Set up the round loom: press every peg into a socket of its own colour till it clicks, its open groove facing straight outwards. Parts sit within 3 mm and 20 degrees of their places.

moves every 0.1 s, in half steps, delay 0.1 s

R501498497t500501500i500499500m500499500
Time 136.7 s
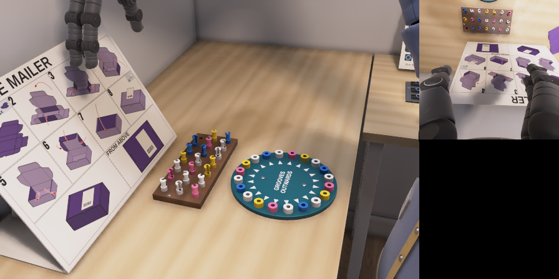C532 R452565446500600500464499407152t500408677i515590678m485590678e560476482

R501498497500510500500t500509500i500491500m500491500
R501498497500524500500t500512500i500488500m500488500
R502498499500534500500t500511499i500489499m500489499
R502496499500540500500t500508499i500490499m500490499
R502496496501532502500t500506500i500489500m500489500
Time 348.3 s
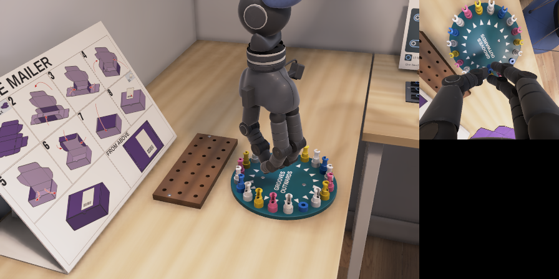C532 R523613413505600499559496420000t500489676i515512678m485506677e600503484

R541506456497522499500e498510508
R524518472497512499500
R512526485499506498500t500502499i500494497
R504528492
R502522496
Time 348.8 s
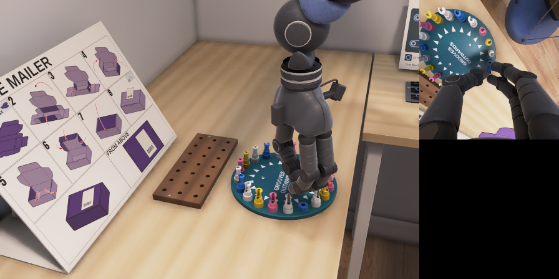C532 R532617403504600498544496410000t500489676i515512678m485506677e599505485

R502514499
R502504499
R501502497i500496499m500499500
hold
hold
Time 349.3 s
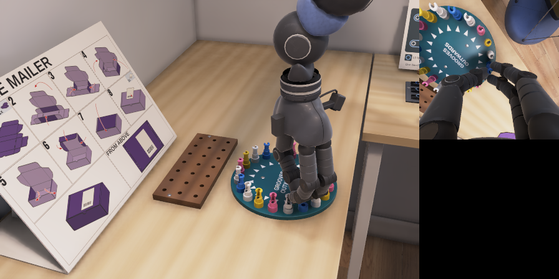C532 R532621402505600497544495410000t500489676i515511678m485506677e597507486

hold
hold
hold
hold
R502500499492496503500
R504500499487492506500
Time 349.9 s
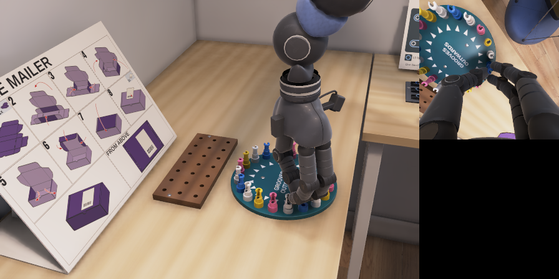C532 R532621402505600497544495410000t500489676i515512678m485506677e597507486

R506500501484492508500
R504500499486492507500
R502502499491494504500
R501502497497498502500
R501502497
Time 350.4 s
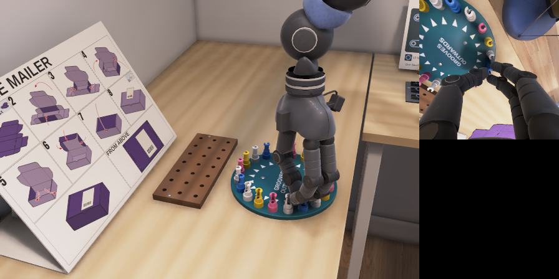C532 R533622402500599485551487415000t500489676i515512678m485505677e603514496

R501502497
R501506497
R502508499e498502501
R502506499
hold
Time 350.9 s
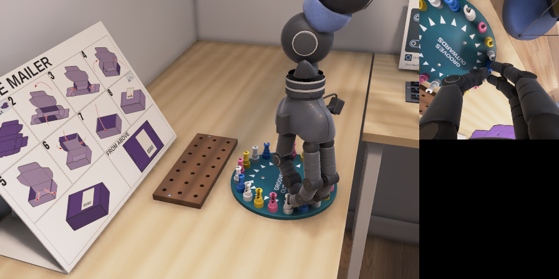C532 R533623402499599485550488415000t500489676i515512678m485506677e603514497

hold
hold
hold
R501508497t500505499i500491497m500496499
R501514497t500510496i500487495m500492497
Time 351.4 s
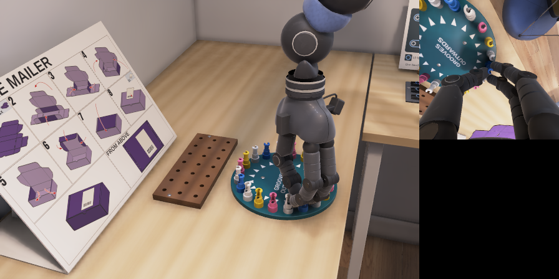C532 R533623402499599485550488415000t500489676i515512678m485506677e603514497

R502520499t500513495i500485494m500491496
R502524499
R502518499t500513494i500487495
hold
R502506499
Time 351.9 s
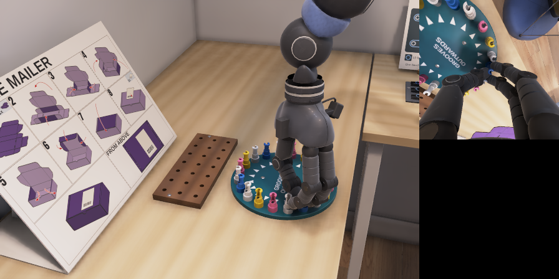C532 R532625402499599485551488415000t500491675i515512678m485503676e602515497

R502494499
R502492499
hold
hold
hold
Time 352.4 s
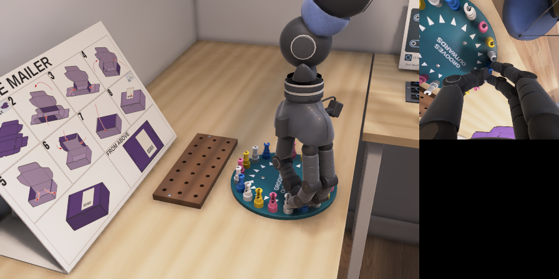C532 R532624403500599485551487415000t500492675i515512678m485503676e603516497

hold
Rt500506497i500493497m500496498
Rt500501500i500499500m500499500
Rt500498500i500501500m500502500
Rt500497500i500503500m500503500
Rt500496499i500504499m500504499
Rt500492500i500507499m500511500
Rt500484501i500515500m500520502
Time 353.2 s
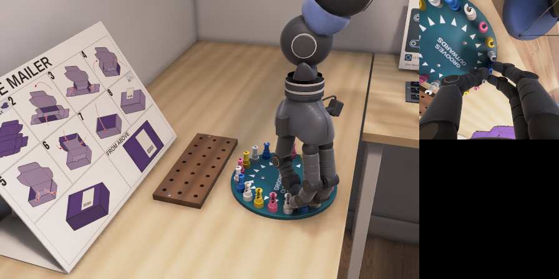C532 R532624403499599485551488415000t500488676i515516679m485506676e603515497

Rt500479501i500519500m500525502
Ri500513500
Rt500491500
Rt500496500
Rm500502500
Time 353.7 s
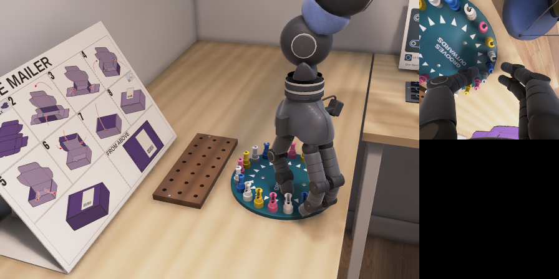C532 R532624403499599485550488415045t500466676i515534678m485533678e603515497

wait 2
R501496497
R501494497
R501488497
R502478499
R500464500e517484496
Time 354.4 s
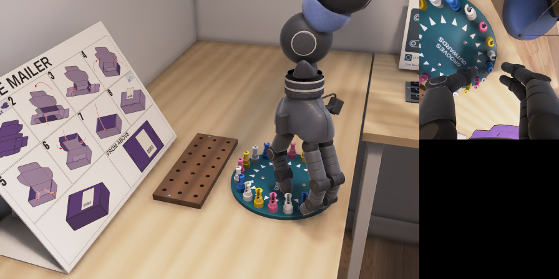C532 R532622403499599485550488415048t500464676i515534678m485534678e603515497

R498452501e521476491
R491434511504500499500
R479420523509500499500
R472410533512500499500e520450465
R466406542512500499500e522442457
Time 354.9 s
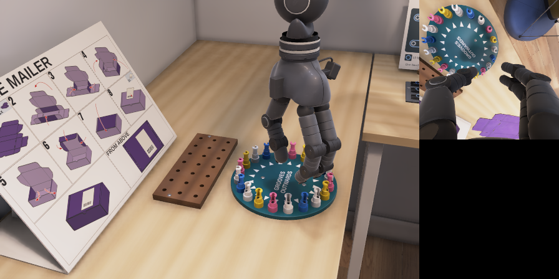C532 R529606407500599489551491414048t500464676i515535678m485534678e608507493

R465414545514500500500e523434444
R467428541514500500500e522426432
R473448532512500499500e516444444
R483470521507500500500
R492488510506500501500
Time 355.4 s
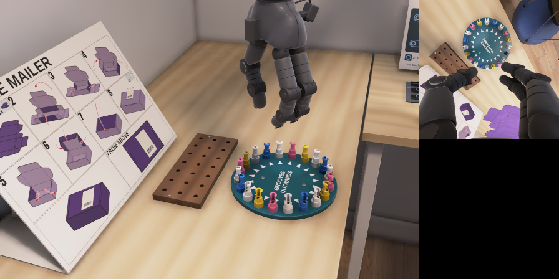C532 R521587418500600498551499414048t500464676i515535678m485534678e614490479

hold
R501496497
hold
hold
hold
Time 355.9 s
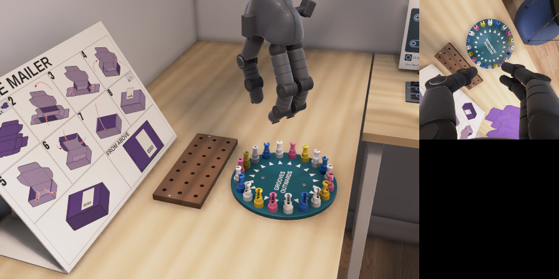C532 R520586419500600500551500414048t500464676i515535678m485534678e614489477

hold
hold
hold
hold
hold
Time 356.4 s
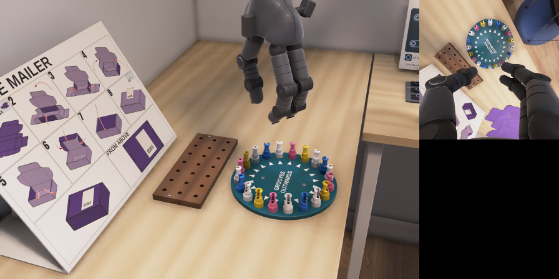C532 R520587419500600500551500414048t500464676i515535678m485534678e614489477

hold
hold
hold
hold
hold
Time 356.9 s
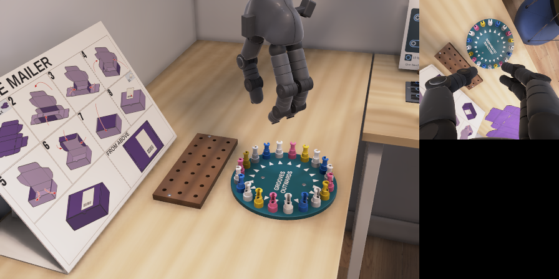C532 R520587419500600500551500414048t500464676i515535678m485534678e614489477

done
